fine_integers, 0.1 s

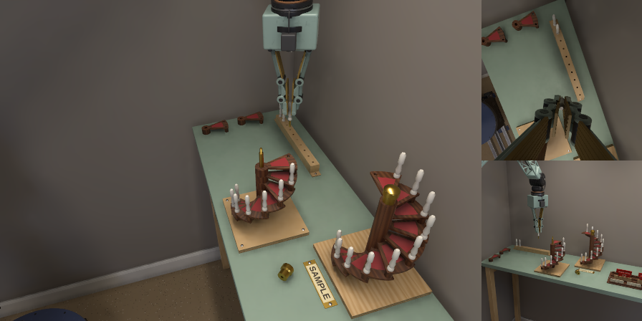R 1001 92 211, 2 1 -100, 88 -48 1, 8. Base. Camera 696 -617 652, 17 76 -63, 96 -27 -7
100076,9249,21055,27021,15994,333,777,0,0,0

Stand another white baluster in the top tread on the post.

97956,3180,23255,28263,13706,27,19,-1,13,0
